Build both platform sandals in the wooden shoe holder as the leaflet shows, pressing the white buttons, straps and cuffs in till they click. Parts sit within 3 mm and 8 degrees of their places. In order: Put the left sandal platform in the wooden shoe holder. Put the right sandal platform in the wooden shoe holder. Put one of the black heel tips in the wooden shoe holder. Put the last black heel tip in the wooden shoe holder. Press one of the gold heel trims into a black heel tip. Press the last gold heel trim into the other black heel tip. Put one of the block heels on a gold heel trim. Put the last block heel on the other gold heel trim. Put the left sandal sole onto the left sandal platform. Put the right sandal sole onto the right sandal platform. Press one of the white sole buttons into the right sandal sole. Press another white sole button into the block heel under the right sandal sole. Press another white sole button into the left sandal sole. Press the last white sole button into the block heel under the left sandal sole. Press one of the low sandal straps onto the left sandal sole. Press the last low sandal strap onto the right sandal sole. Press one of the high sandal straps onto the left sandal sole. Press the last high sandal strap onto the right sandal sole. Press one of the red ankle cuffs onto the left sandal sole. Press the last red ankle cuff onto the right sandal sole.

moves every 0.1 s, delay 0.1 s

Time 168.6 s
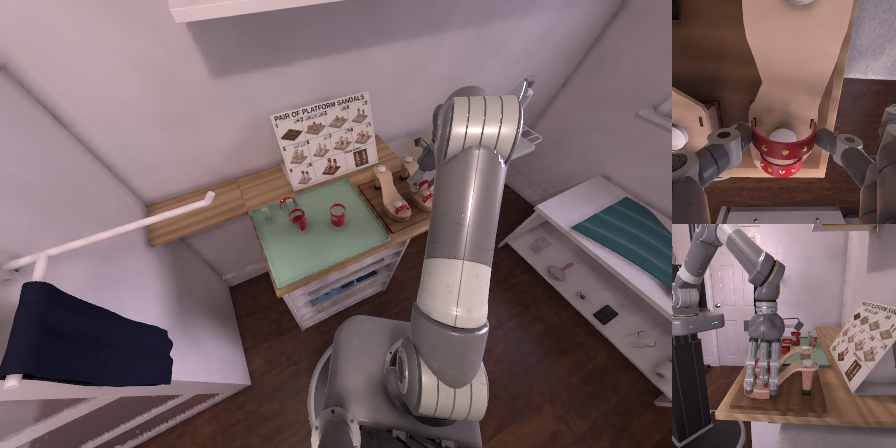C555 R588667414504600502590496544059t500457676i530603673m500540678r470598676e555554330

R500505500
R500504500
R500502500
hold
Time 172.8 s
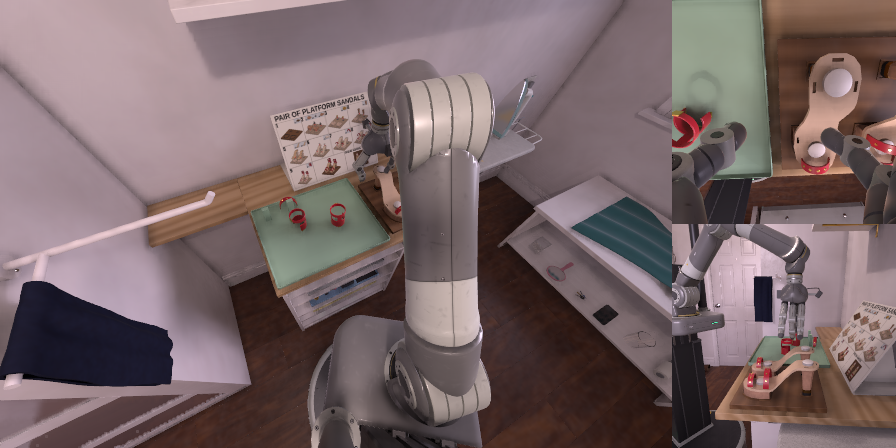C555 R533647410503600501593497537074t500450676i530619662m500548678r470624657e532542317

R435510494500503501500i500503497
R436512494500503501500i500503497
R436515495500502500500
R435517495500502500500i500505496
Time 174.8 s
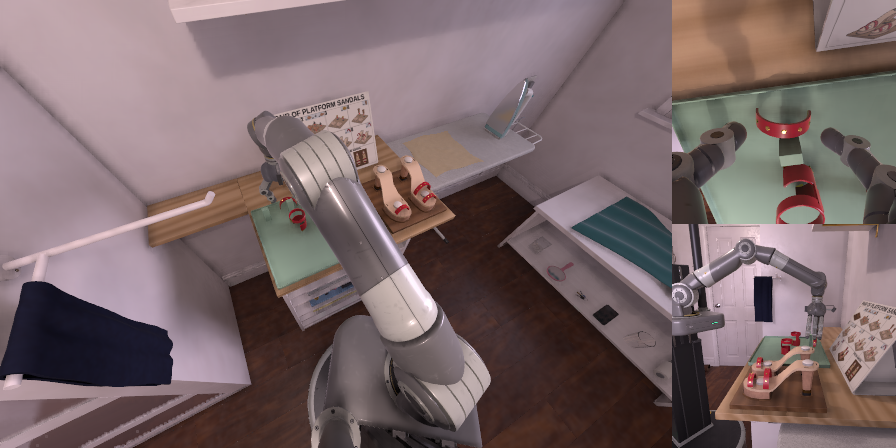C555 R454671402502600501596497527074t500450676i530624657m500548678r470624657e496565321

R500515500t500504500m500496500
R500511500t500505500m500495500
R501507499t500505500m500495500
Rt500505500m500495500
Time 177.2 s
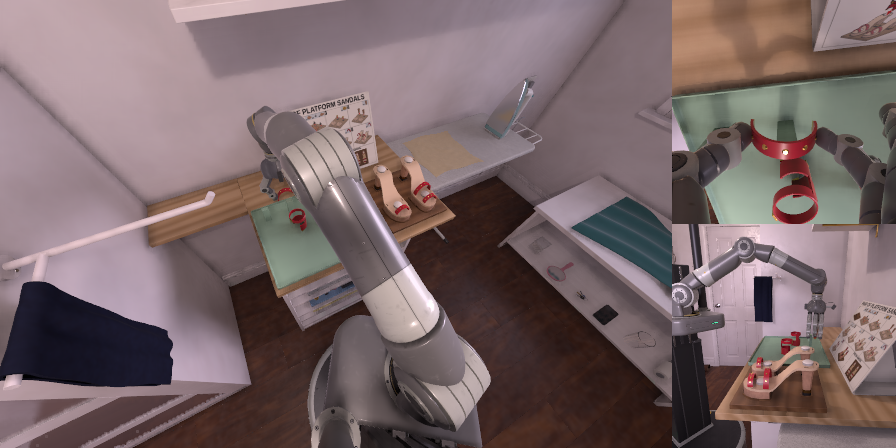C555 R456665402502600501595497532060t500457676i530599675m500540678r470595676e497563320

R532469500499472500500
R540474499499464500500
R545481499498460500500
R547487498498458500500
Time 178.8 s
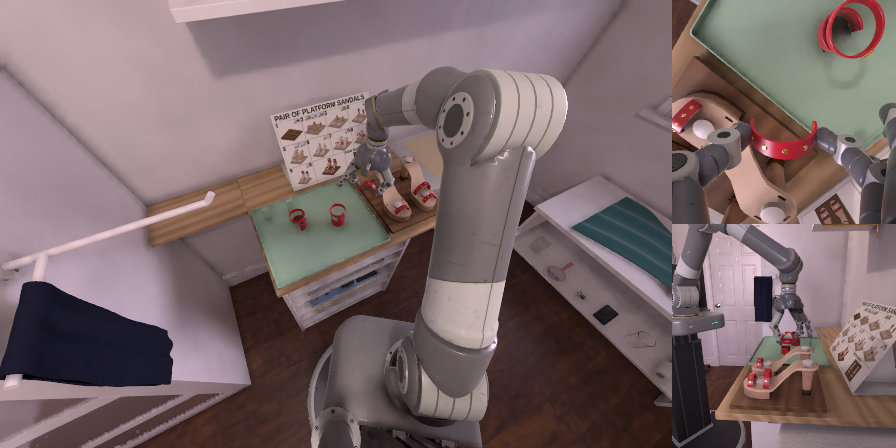C555 R534656400498600499406499535060t500457676i530599675m500540678r470595676e549540315

R547515499501458501500
R542515499501463501500
R535515499501469500500
R524514500500478500500
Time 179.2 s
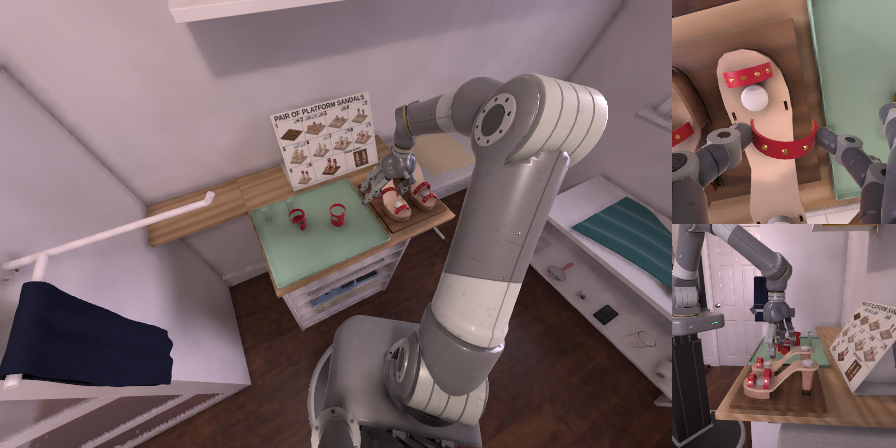C555 R554663400498600498403497476060t500457676i530599675m500540678r470595676e562543317

R514511500500487500500
R507506500501494500500
R502501499501498500500
hold
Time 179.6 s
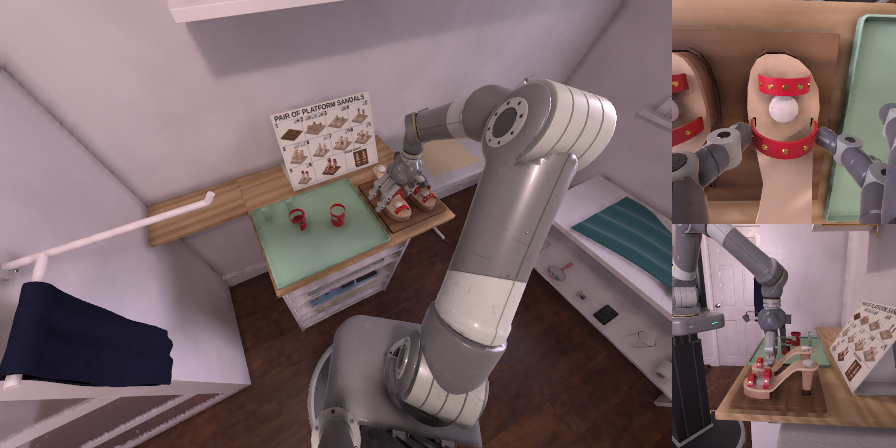C555 R559667400497600498409497458060t500457676i530599675m500540678r470595676e567545318

R500500500500500500500
hold
hold
R500500500
R500501500500499500500
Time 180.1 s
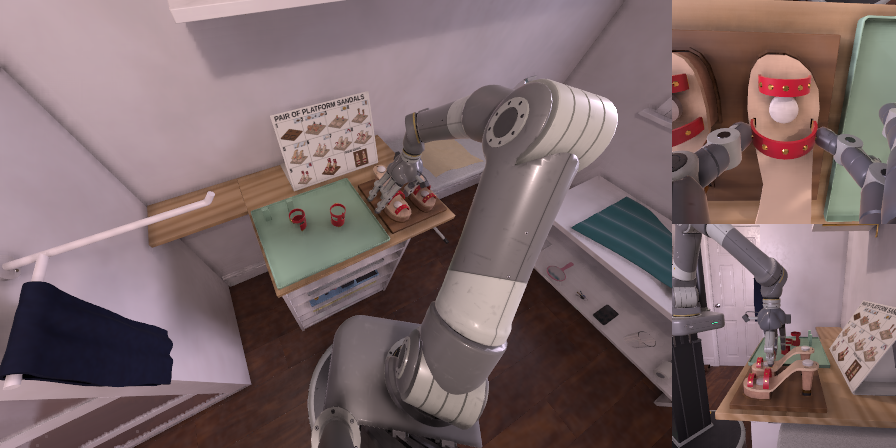C555 R559667400497600499409497458060t500457676i530599675m500540678r470595676e568545318

R500503500
R500504500
R500505500
R500505500
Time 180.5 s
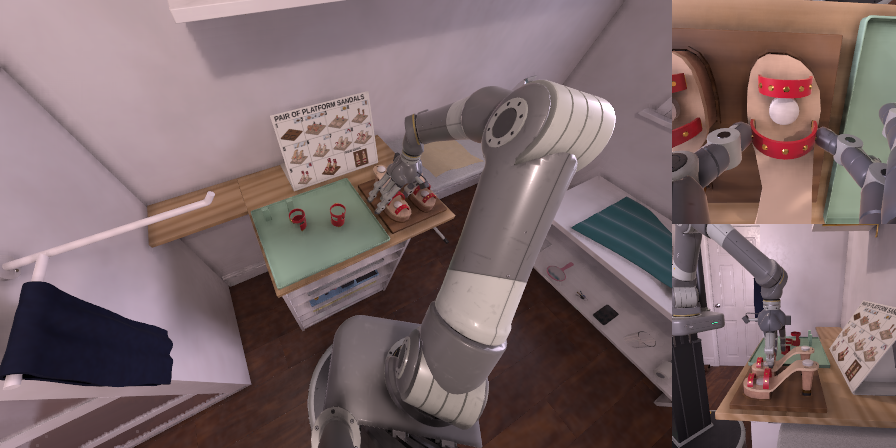C555 R559668400497600499410497457060t500457676i530599675m500540678r470595676e568545318

R500503500
hold
hold
R500501500t500519496m500471492r500501500
R500503500t500530492m500456484r500502499
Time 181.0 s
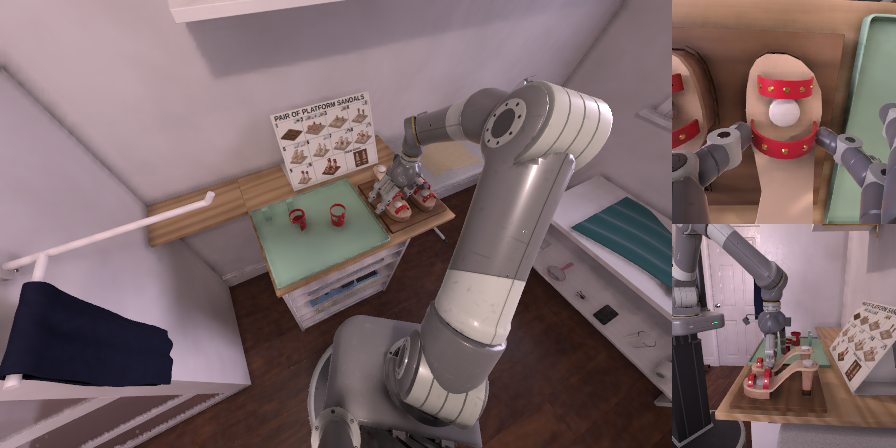C555 R559669400497600499410497457060t500457676i530599675m500540678r470595676e568546319

R500505500t500534490m500451480r500501500
R500507499t500535489i500499500m500450479
R500510499m500450480r500499501
R500512499i500498500
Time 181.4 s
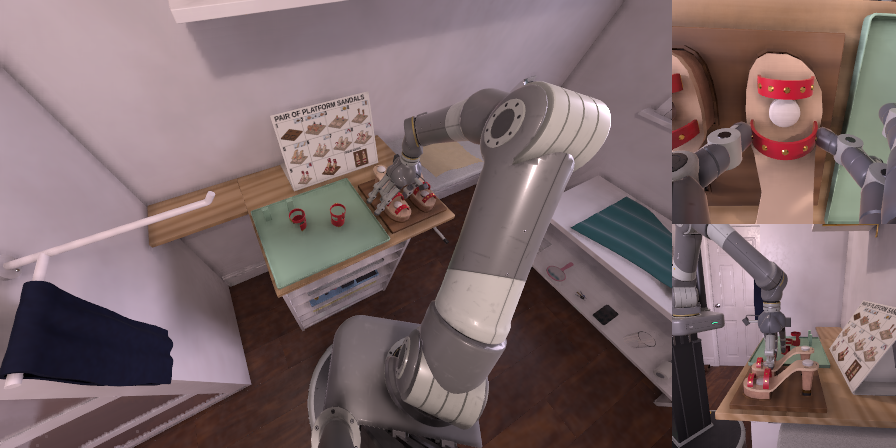C555 R559670401497600499410497457059t500458676i530598675m500540678r470596675e568546319

R500513499i500497501
R500514499
hold
R500513499
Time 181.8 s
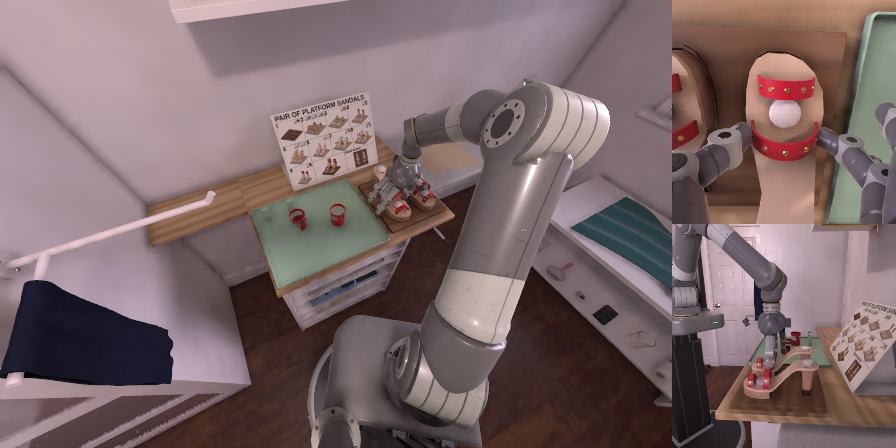C555 R559670401498600499410498457059t500459675i530595676m500541677r470595676e568546320

R500507499
R500501499
R500501499
hold
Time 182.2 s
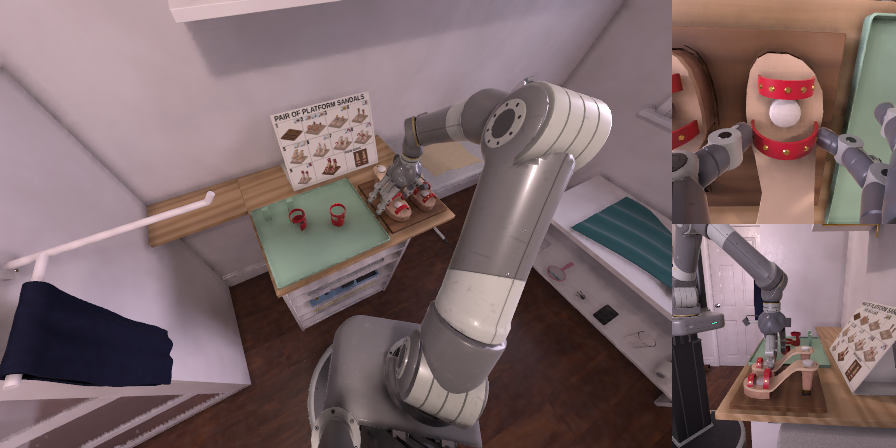C555 R559670400497600499410497457059t500459675i530595676m500541678r470595676e568546319

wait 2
R500501499t500517496m500473493
R500500499t500499500m500499500
Rt500499500m500501500
R500500500t500498500m500502500
Rt500497500m500503500
Rt500494500i500509496m500505500r500508496
Rt500494500i500517491m500505500r500517491
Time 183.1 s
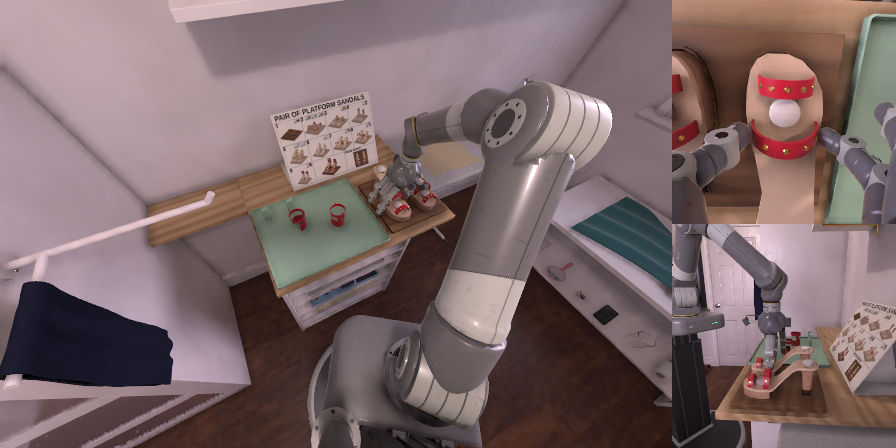C555 R559670400497600498410497457066t500455675i530595676m500544678r470595676e568546319

Rt500496500i500517490m500503500r500522486
Ri500516489
R499497500t500501500i500516488r500514489
R497482499500501500500t500504500i500510492m500494500r500508494
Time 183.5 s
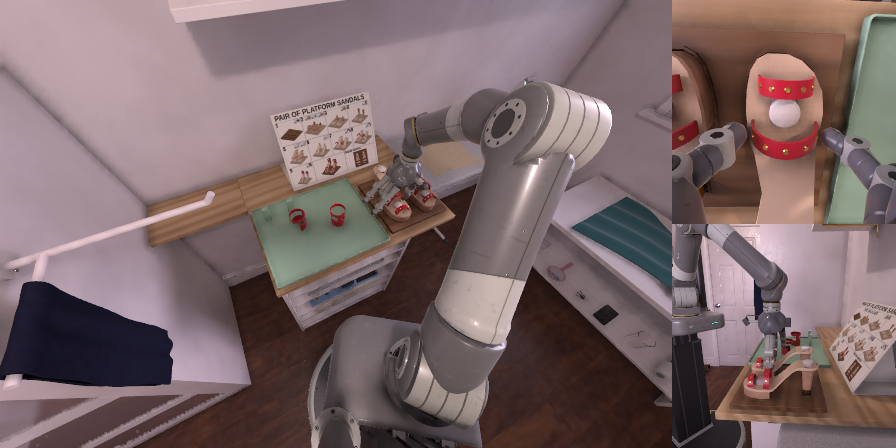C555 R559669400497600498410497457074t500451675i530615664m500548678r470617663e568546319

R493466498499504500500t500501500i500506495m500498500r500506495
R480460494498511501500t500505500i500501499m500493500r500500499
R464465490497518501500t500500501i500502498m500501500r500500499
R449478487496525501500r500504496
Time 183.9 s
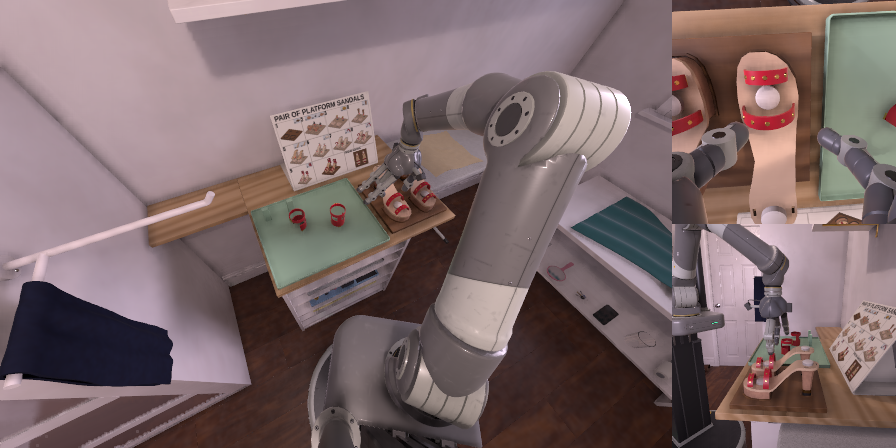C555 R553655398496600497405495469066t500454675i530624658m500543678r470621660e565541314

R440491485495530500500t500498500r500505496
R438504484495531500500
R439512483495531500500r500504496
R441516484495530500500r500501499
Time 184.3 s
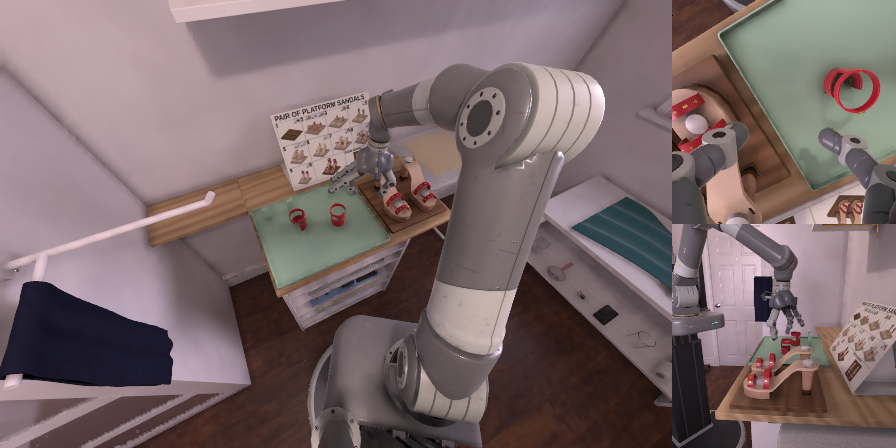C555 R527653391494600493401495514070t500452676i530625657m500545678r470624658e553537311

R446517485495528500500
R460515489496520500500
R476511493498512501500
R491505497
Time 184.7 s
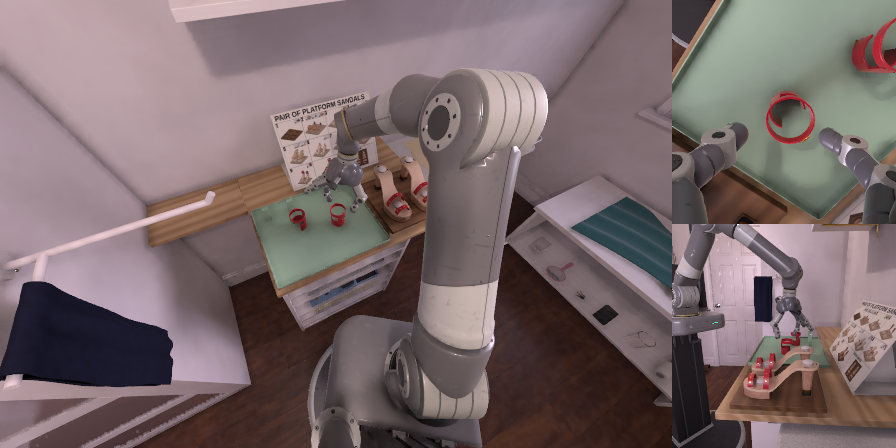C555 R506660385492599489413498549070t500452676i530625657m500545678r470625657e544539314

R499501499500501501500
hold
hold
R500506500500500500500
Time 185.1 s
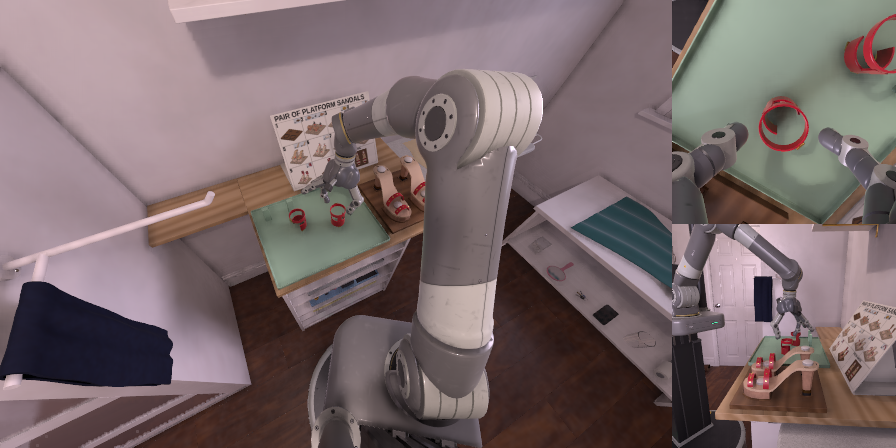C555 R505661385491599489414498551070t500452676i530625657m500545678r470625657e543540315

R500512500
R500514501
R500513500t500504500m500496500
R500509500t500505500m500495500
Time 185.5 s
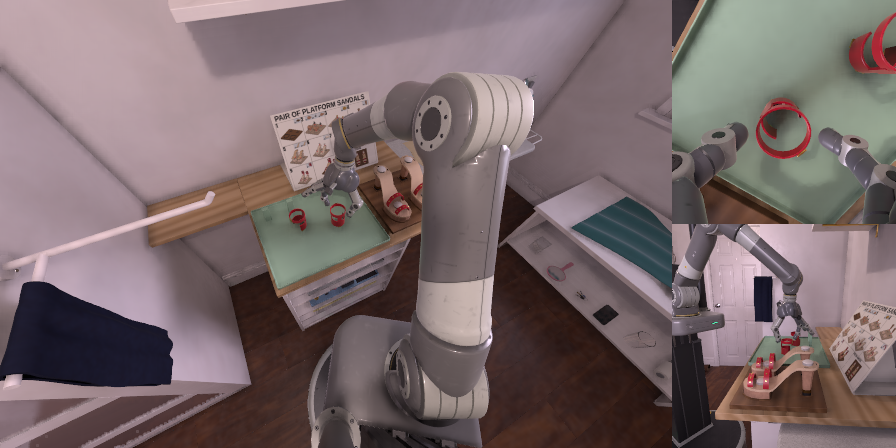C555 R504666385491599489414498551070t500452676i530625657m500545678r470625657e542541317

R500506500t500505500
Rt500505500m500495500
Rt500505500m500495500
Rt500505500m500495500
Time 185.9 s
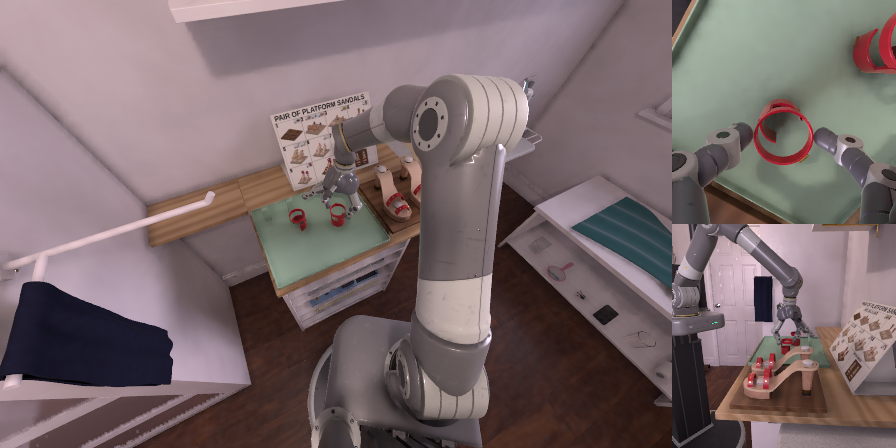C555 R504668385491599489414498551059t500457676i530625657m500540678r470624657e542542318

Rt500505500m500495500
Rt500503499i500499501m500495499
Rt500509498i500495504m500485497r500496504
R500498500t500515496i500493506m500475493r500493506
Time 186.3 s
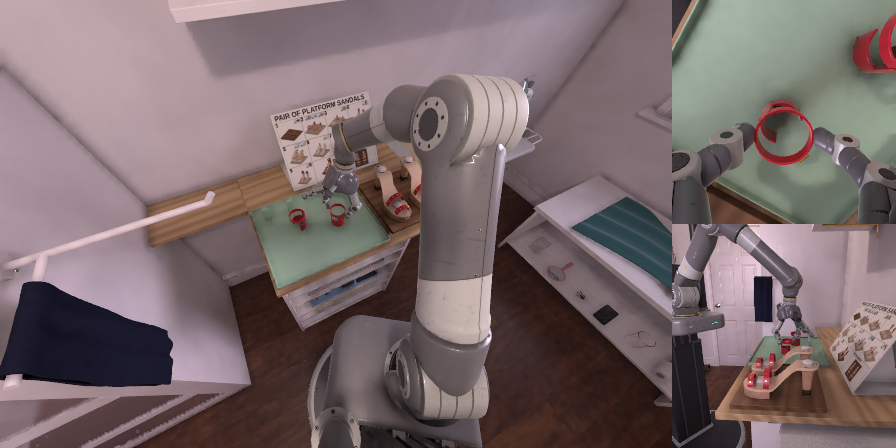C555 R504668385491599489414498551054t500460676i530624657m500538678r470624657e542542318

R500495500t500517496i500492506m500473492r500493506
R500490500t500519496i500492506m500473492r500492506
R500487499i500492506r500492506
R500487500t500518496i500492505r500492506
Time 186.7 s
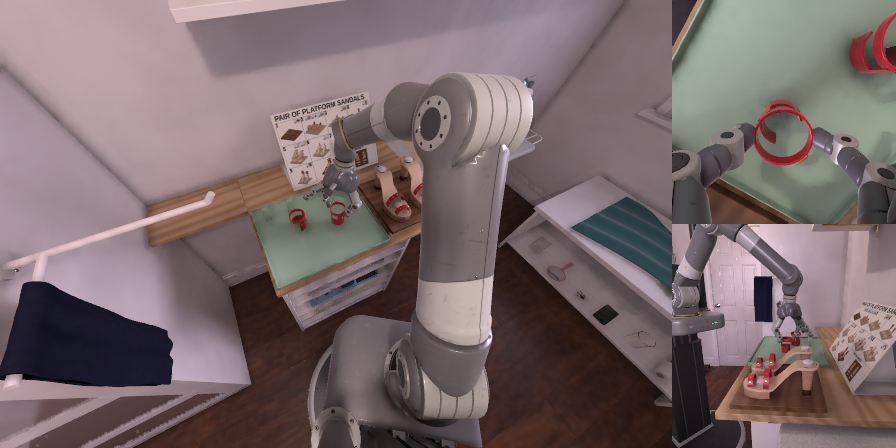C555 R504665385491599489414498551052t500461675i530615664m500536678r470615665e542541317

R500489500i500492505r500492505
R501494500i500492505r500493505
Ri500492505r500495503
Ri500492504r500496502
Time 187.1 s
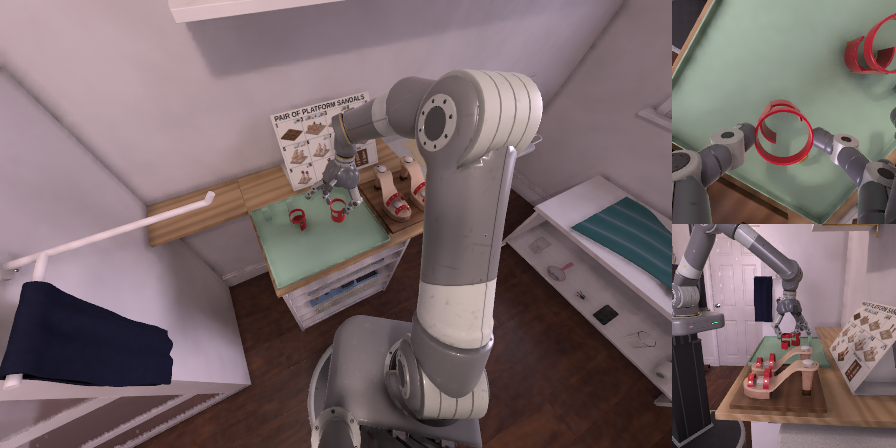C555 R504661385491599489414498551052t500461675i530605671m500536678r470607671e543540315

Ri500492504r500499500
R501499501500502500500i500493503r500498501
R506494505500508499500r500496502
R514487510500516497500
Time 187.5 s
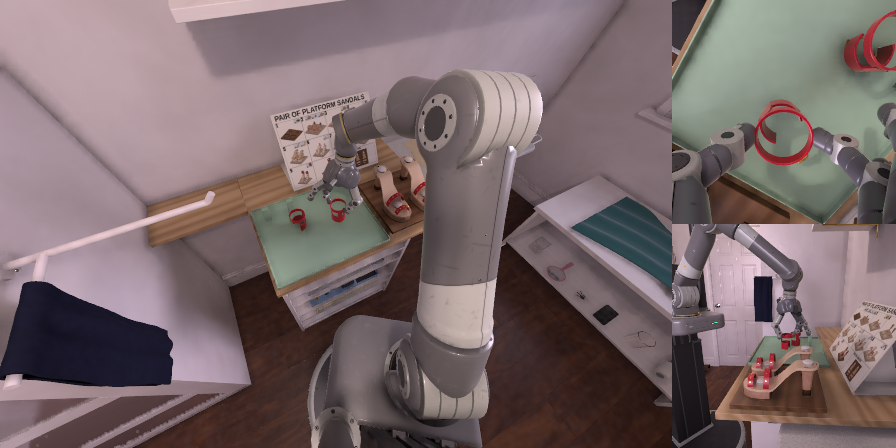C555 R505661385491599489416498554052t500461675i530596675m500536678r470603673e543540315

R524481518500529496500
R533478525500539495500r500497501
R538475529501544494500
R539474530501546494500r500497501
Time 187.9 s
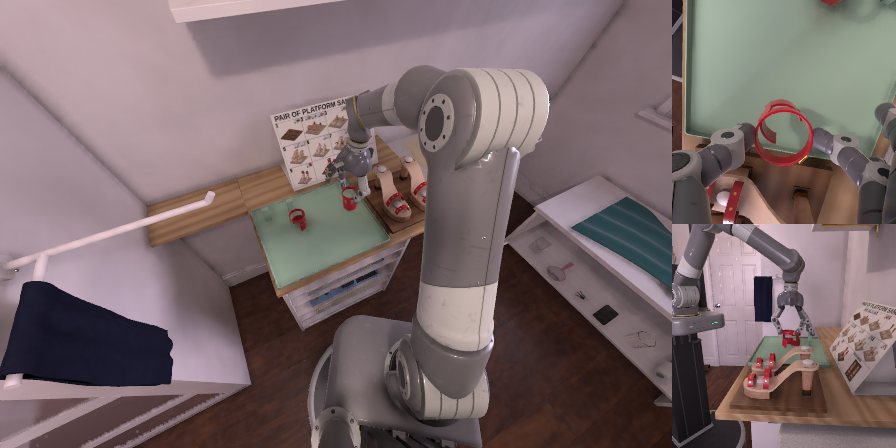C555 R517652394493600494451502587052t500461675i530595676m500536678r470598675e543539313

R539473530502546496500r500497501
R539474530502546496500
R539476529502546497500
R538478530503546498500
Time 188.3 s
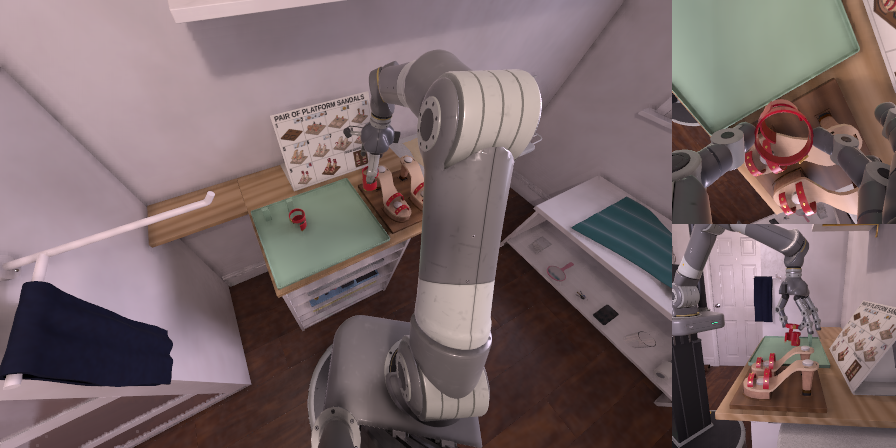C555 R534640408497600499521501598052t500461675i530595676m500536678r470595676e542540314

R539482530504546498500
R540487530505546498500
R539492530505546499500
R539495530506546501500
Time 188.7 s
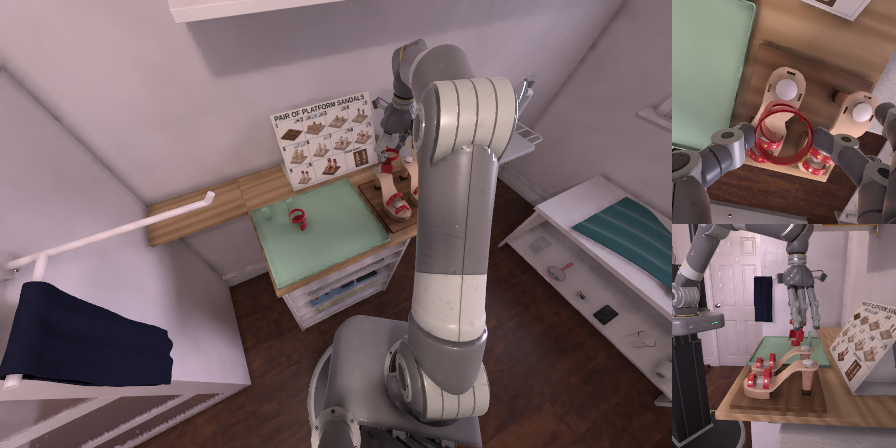C555 R552633422502600506581495559052t500461675i530595676m500536678r470595676e542544320

R540500530506546501500
R539505528506545501500
R533510525506539502500
R526513521506531502500
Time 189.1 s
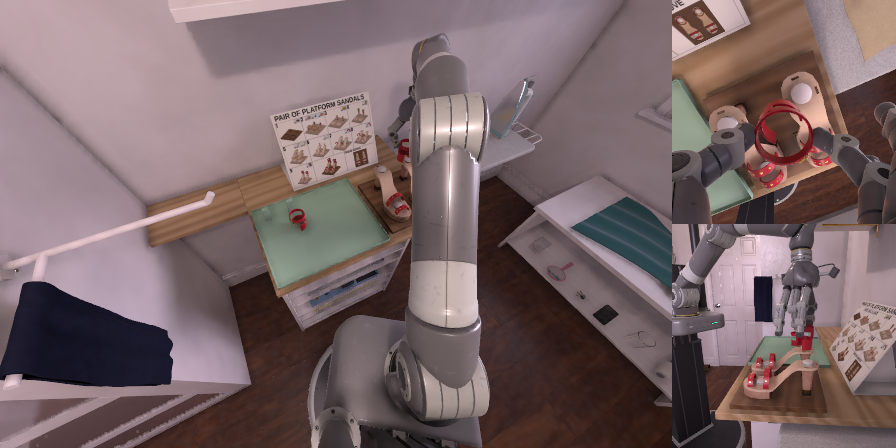C555 R569634435505599511600495493052t500461675i530595676m500536678r470595676e544554330

R516513512504519501500
R507512505503508500500
R501507501
hold
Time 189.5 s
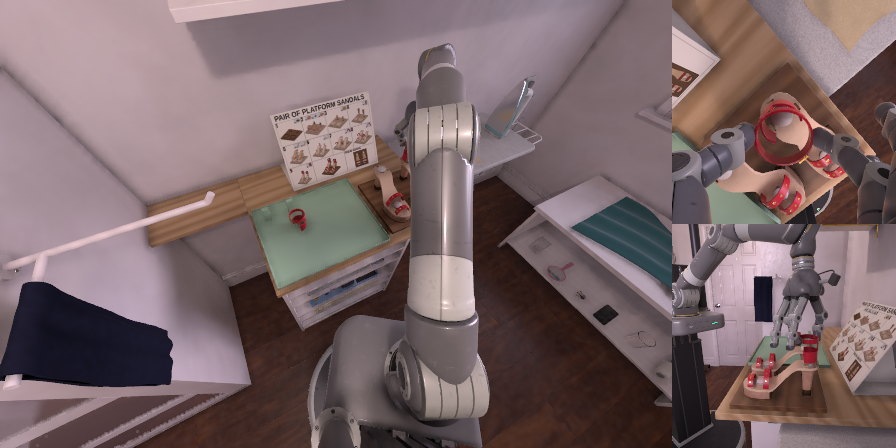C555 R575639440507599514595498468052t500461675i530595676m500536678r470595676e546560335

hold
R500500500500500500500
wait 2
R501501500
R501502500
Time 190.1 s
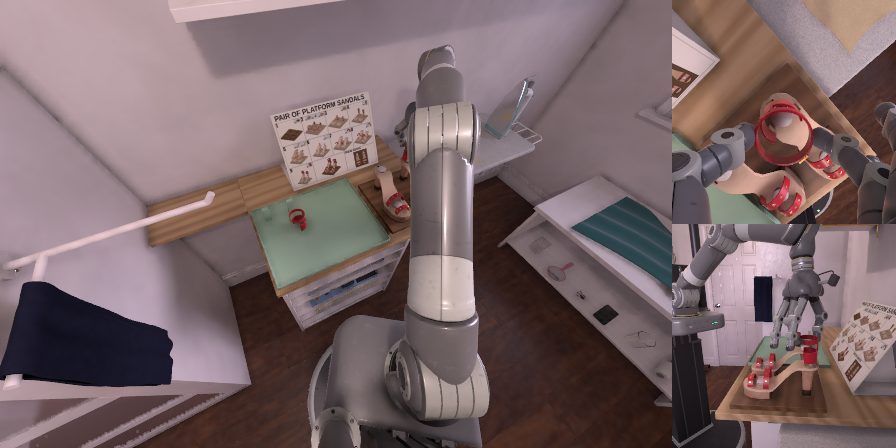C555 R575639440507599514595498468052t500461675i530595676m500536678r470595676e546560335

R500503501
R500504500
R500505500
R500504500
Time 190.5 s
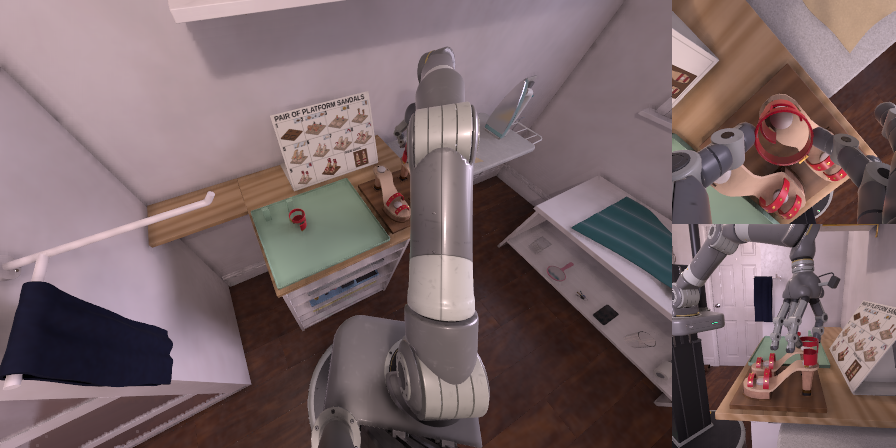C555 R575641440507599514595498468052t500461675i530595676m500536678r470595676e546560335

hold
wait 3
R500502500t500526492i500501500m500461485r500501500
R500503500t500532489m500453480
R500505499t500533489m500452480r500499500
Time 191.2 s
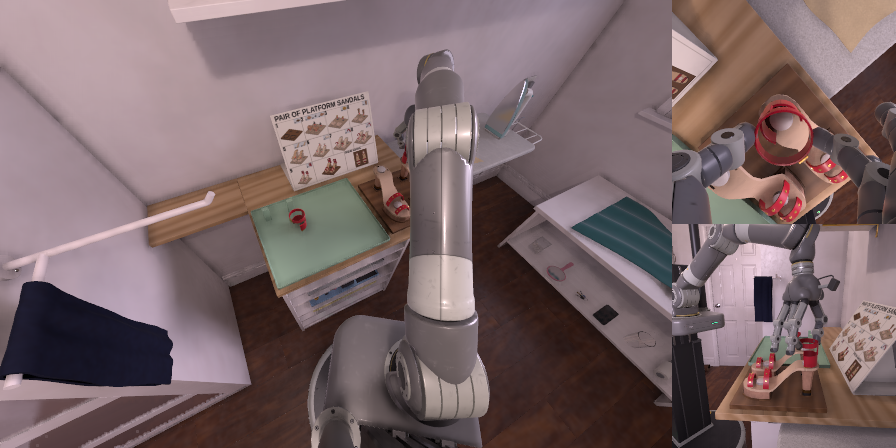C555 R575642440507599515595498468051t500461675i530595676m500536677r470596676e546560335

R500508499i500499501m500452479
R500510500
R500512500
R500514500
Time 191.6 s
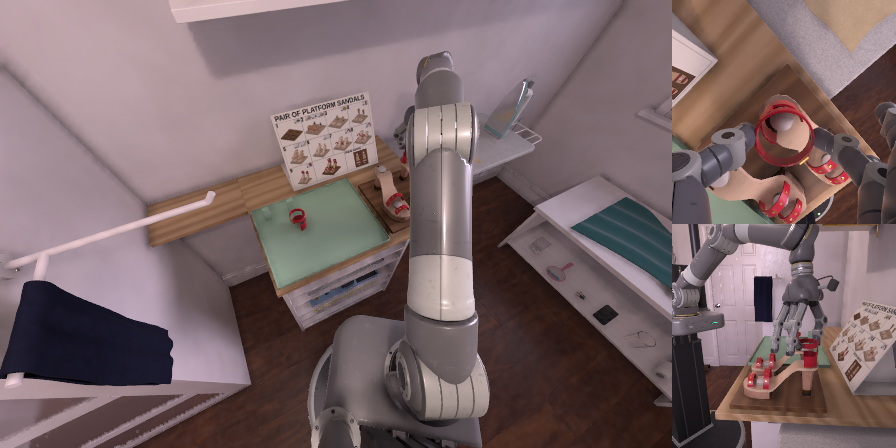C555 R575642441507599515595498468050t500462675i530595676m500536677r470594676e546560336

R500515500
hold
R500513500
R500508500
R500502500
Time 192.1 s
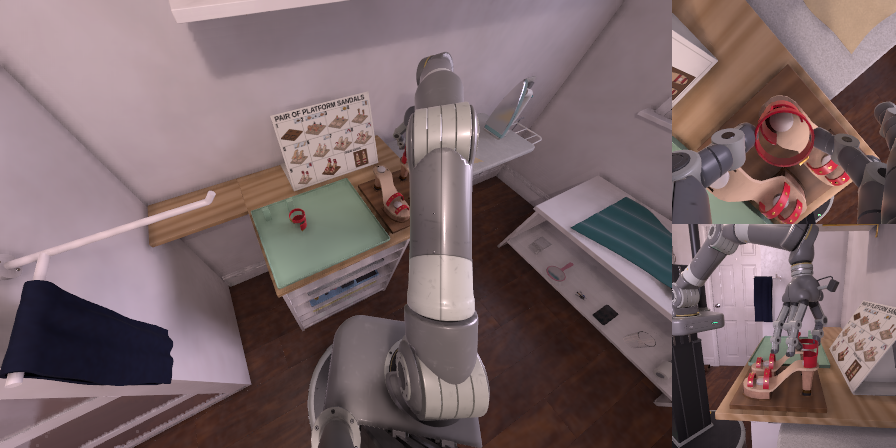C555 R575643441507599516595498468050t500462675i530595676m500536677r470594676e546560336

R500501500
hold
hold
R500501499t500517496m500474493
R500500499t500501500m500499500
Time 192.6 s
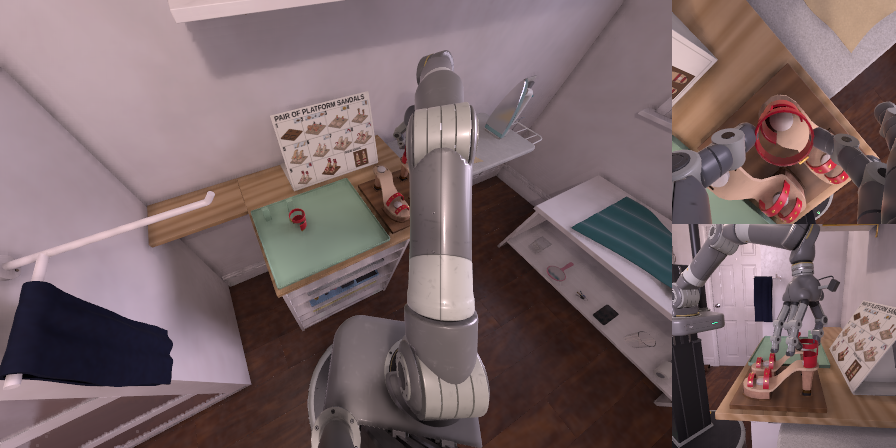C555 R575642440507599515595498468051t500462675i530595676m500536677r470594676e546560335

R500500500t500499500m500501500
Rt500497500m500502500
Rt500497500m500502500
Rt500493500i500509496m500506500r500509496
Rt500492500i500517491m500507500r500516492
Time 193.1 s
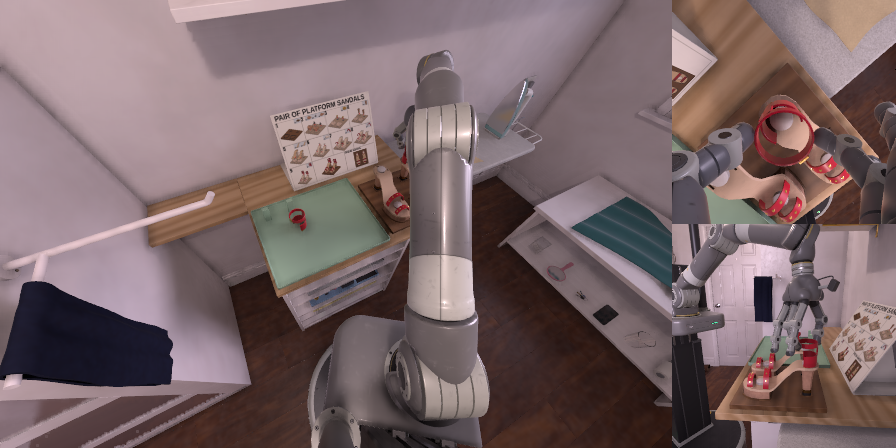C555 R575642440507599514595498468058t500458675i530595676m500539677r470595676e546560335

Rt500495500i500521487r500521488
Ri500518487r500519488
Rm500501501r500514490
Ri500508493r500508493
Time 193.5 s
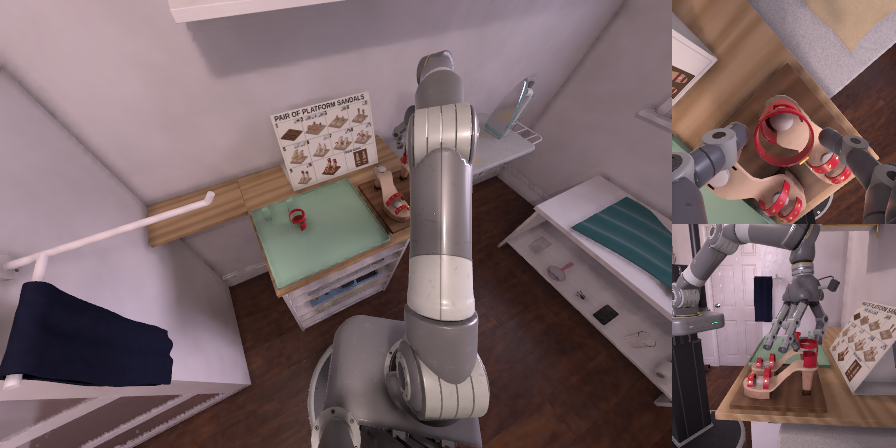C555 R575642440507599514595498468069t500453675i530618663m500546677r470618663e546560335

R499498499i500505496r500504496
R494487497i500504497r500503497
R488476493499499500500r500503497
R477474487498498500500r500503497
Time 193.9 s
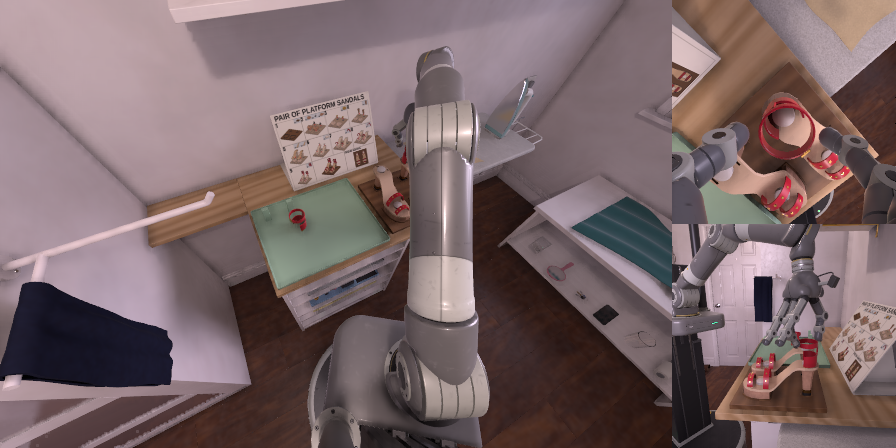C555 R573638439507599514595498468070t500453675i530625657m500546678r470620661e545559334

R467480481498497500500r500503497
R456488475498496500500r500503497
R448495471497495500500r500503497
R445502469497495500500
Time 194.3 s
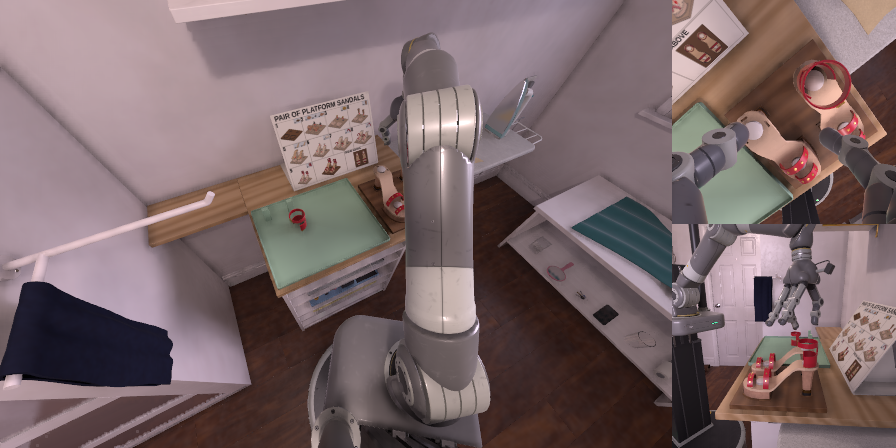C555 R557631430506599512596498473070t500453675i530625657m500546678r470618662e538550326

R444507469497495500500r500507494
R444512468497495500500
R443516468497495500500r500508493
R443519469497495500500r500503497
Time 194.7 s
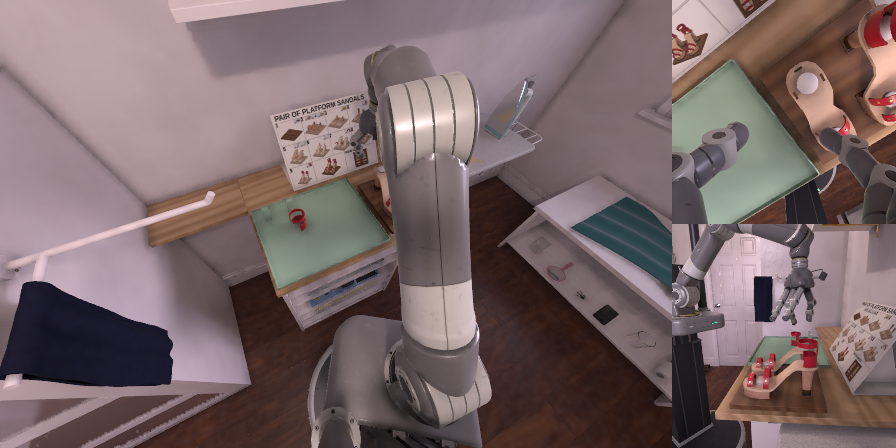C555 R532635415505599509598497481070t500453675i530625657m500546678r470623659e529541314

R443521469496495500500
R444522468496495501500
R444523469497495501500
R444523468498495501500
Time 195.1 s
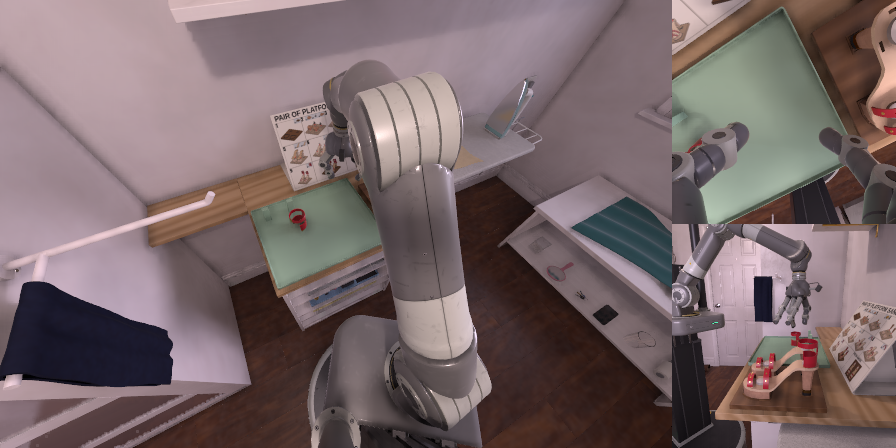C555 R507644401504600505599496489070t500453675i530625657m500546678r470625657e521539307

R444523468498495501500
R445522469497495501500
R448521471497495501500
R456518476498496501500
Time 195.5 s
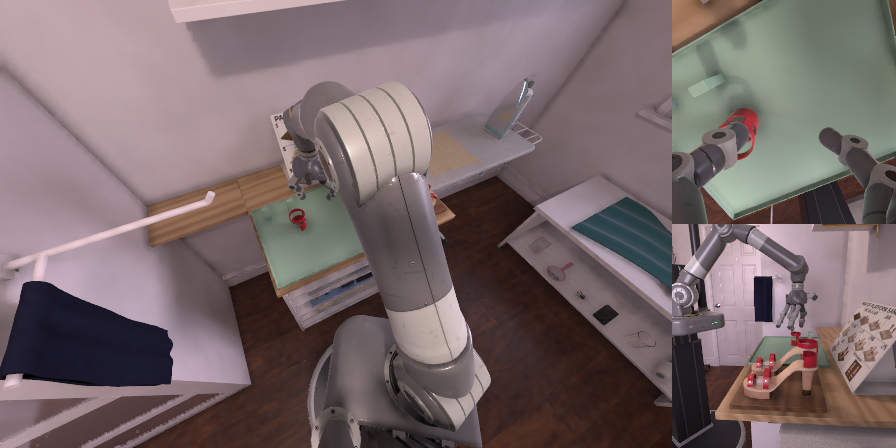C555 R482655387503600502600497496070t500453675i530625657m500546678r470625657e512540304

R465514480499497501500
R477509487499498501500
R487506492
R495503497
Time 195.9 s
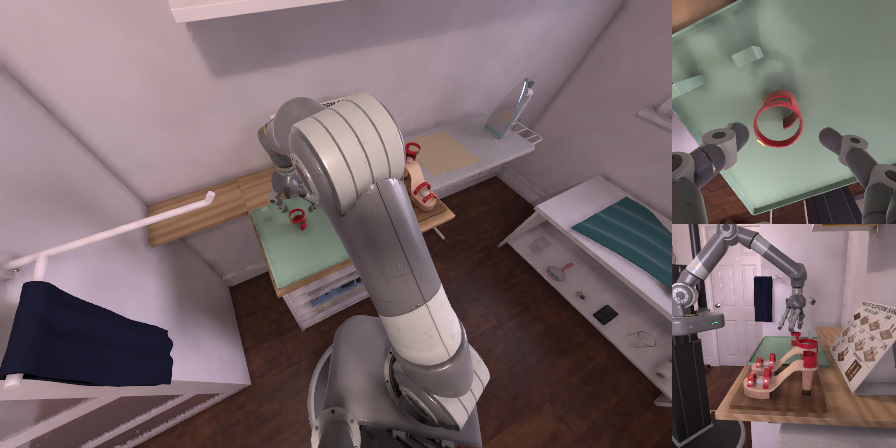C555 R469660379503600500600497501070t500453675i530625657m500546678r470625657e506542302

R499501499500499500500
hold
hold
R500505500
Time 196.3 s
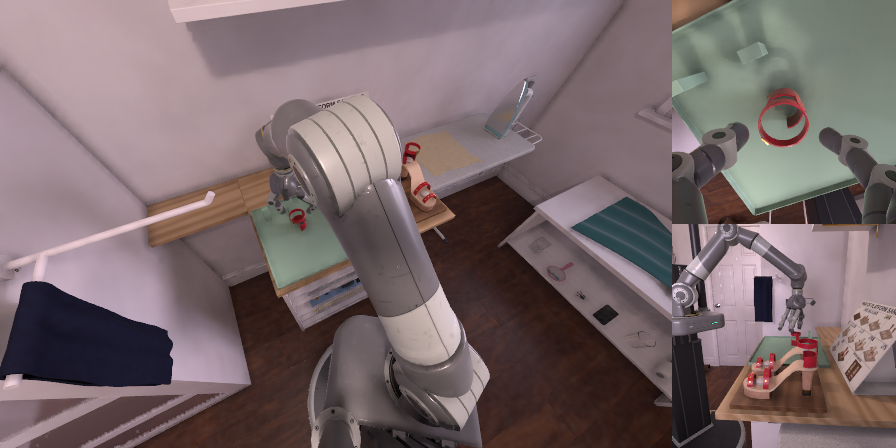C555 R468661378503600500600497502070t500453675i530625657m500546678r470625657e505543302

R500511499
R501514499
R501513500t500504501m500496500
R501510500t500505501m500495500
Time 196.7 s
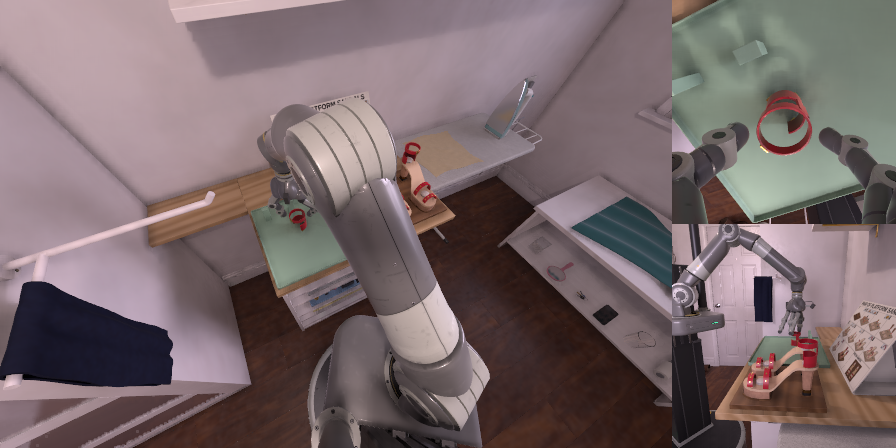C555 R468666378503600500600497501070t500453675i530625657m500546678r470625657e504544303

R500506500m500495500
Rt500505500m500495500
Rt500505500m500495500
Rt500505500m500494500
